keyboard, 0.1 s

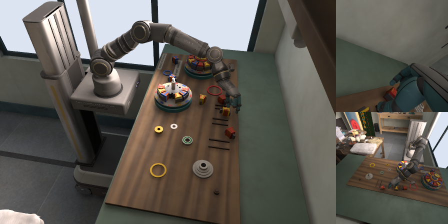R 256 679 726, 11 97 -24, 40 -26 -88, 26, tips 13 13 104, 12 66 105, 5 37 62. Base. Camera 765, 0 69 72, 100 0 0

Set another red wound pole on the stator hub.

B 0 -22 0.0
